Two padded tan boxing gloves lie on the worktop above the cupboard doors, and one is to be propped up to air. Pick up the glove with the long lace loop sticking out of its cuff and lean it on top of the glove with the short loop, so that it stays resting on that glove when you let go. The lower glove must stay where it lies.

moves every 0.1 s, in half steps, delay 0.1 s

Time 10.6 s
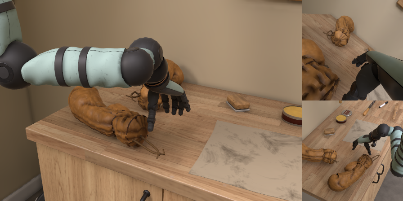C524 R508598449500600500549500587096t515488623i526605624m505606625r484606622l460602603e431549411

hold
R500494500
R500482500e500482500
R500466500e500464500
R500454500e502456499
R500450500e500458500
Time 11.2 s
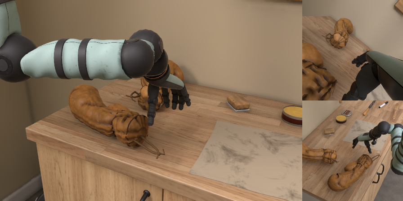C524 R508592449500600500549500587096t515488623i526605624m505606625r484606622l460602603e431545411

R502450499e500458500
R500454500e498456501
R500458500e500456500
R500468500e498458501
R500482500e496474501
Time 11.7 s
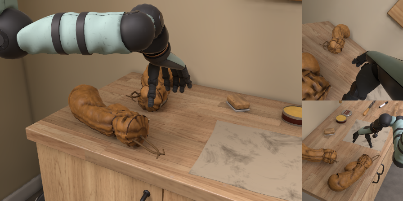C524 R508579449500600500549500587096t515488623i526605624m505606625r484606622l460602603e431533411

hold
hold
hold
hold
R485486505500506494500
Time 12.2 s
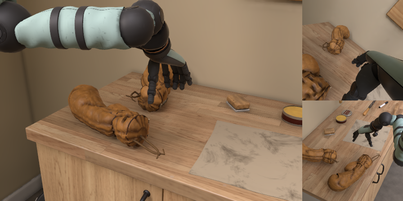C524 R508578449500600500549500587096t515488623i526605624m505606625r484606622l460602603e431530411

R468472511500514487500
R445466517502522489500
R435460521507526489500
R418470526509526497500
R411486531510526505500
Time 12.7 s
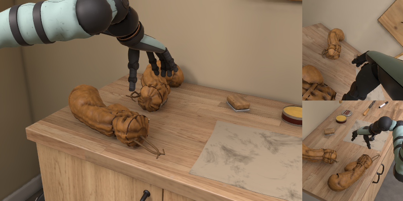C524 R495570453509600502563493577096t515488623i526605624m505606625r484606622l460602603e411533414

R415506530509524514500
R422522525508520518500
R440530521507516519500
R453532516504512518500
R475520509502506512500
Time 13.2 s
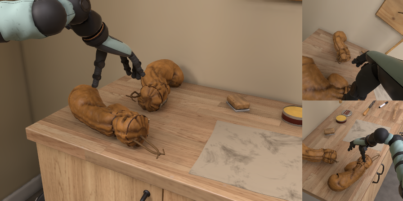C524 R475574460496600509577498563096t515488623i526605624m505606625r484606622l460602603e387531414

hold
hold
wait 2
Rt500497499i501505498m500502499
Rt500488495i502514493m500510495r499506497l500502499
Rt500480489i502520486m500515490r498515491l498509494
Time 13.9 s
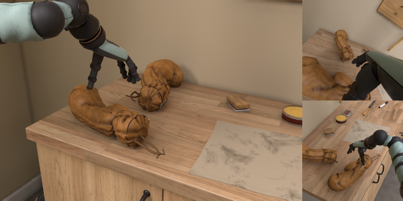C524 R472576461492599509578500562096t515487623i526606624m505607625r484606622l460602603e385531413

Rt500479486i502520485m500522484r498522484l496517486
Rt500486489i502515485m500515487r498520484l496518483
Rt500493493m500511490
Rm500505495r499506494
hold
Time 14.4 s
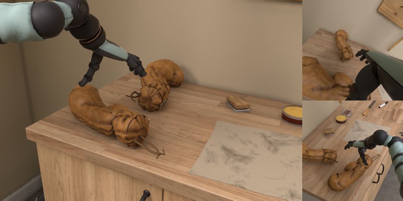C524 R472576461492599509578500562096t515464608i529631606m505630608r481631604l456620588e385531413

R498504501r500501499l499503496
R499522503503500501500
R498544501505500502500l499503496
R498558501506500504500l499503496
R497566499508500506500l499503496
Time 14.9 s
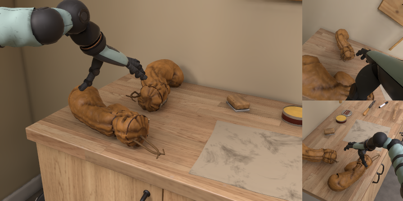C524 R472581461491599511578500562096t515463607i529632604m505633605r481633602l456622586e384530413

R498570501508500506500l499503496
R496570501
R497562503
R495554504
R497544503
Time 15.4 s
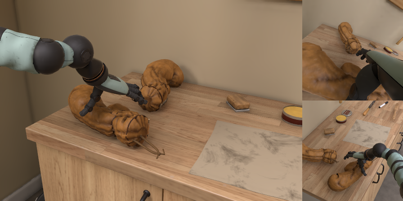C524 R471599462487598516578500562096t515463607i529632604m505633605r481633602l455625582e385531413

R497534503
R499518503
hold
hold
Rt500502501i500498502m500499501r500498502l500498503
Rt500505504i499495505m500496505r501495505l501496506
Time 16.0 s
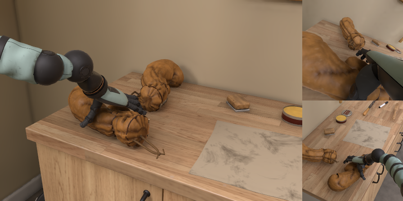C524 R471606462487598516578500562096t515463607i529632604m505633605r481633602l455625582e386531412

Rt500506504
Rt500505504i499495504m500495504r501495505l501496505
Rt500504504i499495504m500494504r501495505l501496504
Rt500498499i499495504m500494505r501494504l501496505
Rm500495504r501494505l501496504
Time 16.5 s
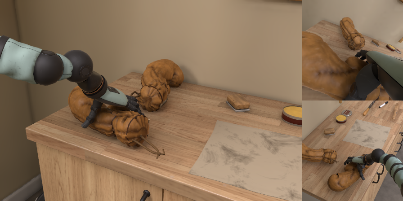C524 R471606462487598516578500562096t515469613i528625611m505626612r482626609l457618590e386531412

Rt500497497i500496503m500495504r501494504l501497503
Ri500496504m500495504r501495504l501496504
Rt500499499m500495504r501494504l501496504
Ri499496503m500495503r501495503l501496504
Ri499493504m500494503r501495503l501495504
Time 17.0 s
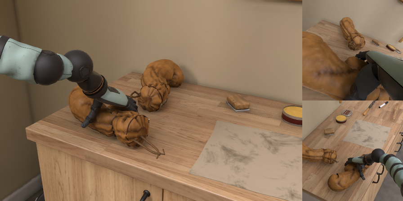C524 R471606462487598516578500562096t515466609i527619616m505618618r483616616l458613596e386531412

Ri499494504m500499500r500495503l501495503
Ri499495503l501495503
R497502499501500502500t500504503i500497501m500498501r500499500
R497502499t500517510i499489503m500493502r500497501
Rt499531515i499481505m500488503r500494502
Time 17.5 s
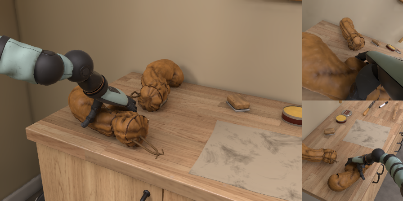C524 R471606462487598516578500562096t515467610i527614619m505616620r483613618l459606600e386531412

Rt499534512i499478505m500487502r500493502
Rt499529508i499476505m500485503r500492502l500499501
Rt500530507i498472506m500482504l501496503
R497500499t500530505i498471507m500481505r500493502l501494504
R497486499t500529504i498471507m500481504r500494502l501494504
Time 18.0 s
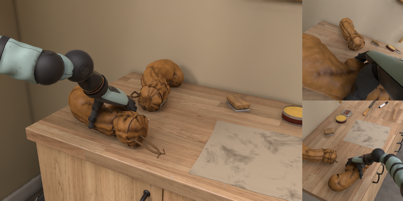C524 R471606463487598517578500562096t514488622i526607622m505609622r484608620l460604602e386531412

R498468501t501527503i498472506r501484504
R507448508499498496500
R510436516500492494500t502526503i499478503m500488501r500488502l500498501
R513434525498484488500t502531501i499475501m500484499r500492501l500498501
R517438536496478482500t503533500i499474500m500485499r499493501l500498501
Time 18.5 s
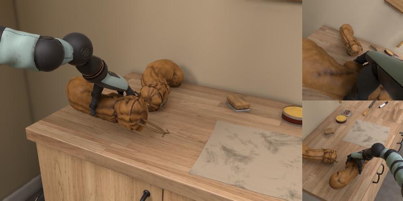C524 R472595465490598515576498565088t513494623i525596627m505598626r485597623l461598605e385530412

R520444546497476480500t503539502i498469497m500479498r499493501l500498501
R525452553497476480500t503542501i498470496m500479498r499493500l500498501
R527460560497476480500t503542500i498471496m500480498r499494500l500498501
R531468565497476480500i499472497r499494500l500498501
R533476569497474478500i499473497r499493500l500498501
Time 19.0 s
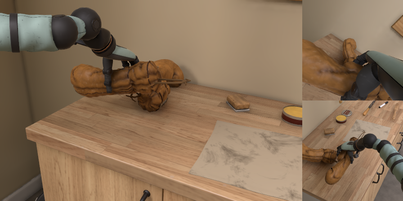C524 R479582479507599511557487581074t514502626i524590626m505592626r485593623l462595607e392532410

R533482571497474478500t502538498i499474497r499493500l500498501
R534488573497476480500i499474497r498492500l500498501
R534492573497476480500i499475497r498492500l500498501
R532496567497478480500i499476497r498492500l500498501
R529500560499480484500i499476497m500485498r498492500l500498501
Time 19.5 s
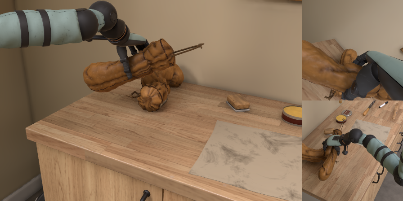C524 R489578498524596511533482593065t515508626i524586626m505589626r485590623l462592608e406533415

R524502551500484487500t501534497i500477497r498491500l500498501
R521500541499490490500i500477497r498491500l500498501
R510500522499494496500i500478497r498491500l500497501
R503498508i500478497r498492500
Ri500478497r498492500l500497501
